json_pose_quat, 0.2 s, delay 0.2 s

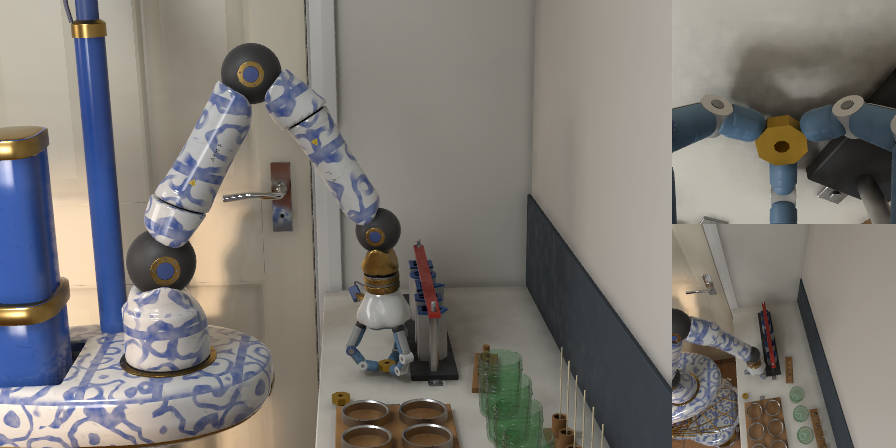R 427 34 10, 5 4 -100, 100 2 5, 25, tips 0 -21 131, 17 10 132, -18 10 132. Base. Camera 361 -1640 720, -1 97 -26, 100 0 -3
{"arm": {"position": [0.427, 0.034, 0.010], "rotation": [0.005, 0.700, 0.713, 0.031], "gripper": 0.025, "thumb": [0.000, -0.021, 0.131], "index": [0.017, 0.010, 0.132], "middle": [-0.018, 0.010, 0.132]}, "base": [0.000, 0.000, 0.000]}

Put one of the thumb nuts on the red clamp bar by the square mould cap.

{"arm": {"position": [0.432, 0.060, 0.095], "rotation": [0.001, 0.639, 0.769, 0.029], "gripper": 0.010, "thumb": [0.000, -0.016, 0.128], "index": [0.010, 0.006, 0.127], "middle": [-0.010, 0.005, 0.127]}}
